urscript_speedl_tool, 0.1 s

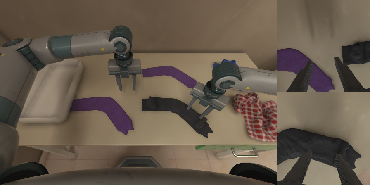R 286 555 270, 0 100 -1, 76 -1 -65, 59. L -57 487 369, 0 100 0, 100 0 3, 56. Base. Head 0 55. Camera 1423, 0 82 57, 100 0 0

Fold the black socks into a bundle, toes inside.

speedl(in_tool([0.008, -0.068, 0.019, -0.01, 0.00, -0.23]), a=5) # right
rq_move(137) # right
speedl(in_tool([0.039, -0.212, -0.015, 0.06, 0.02, 0.07]), a=5) # left
rq_move(149) # left
set_base([0.000, 0.000, 0.00])
set_head([0.00, 0.00])
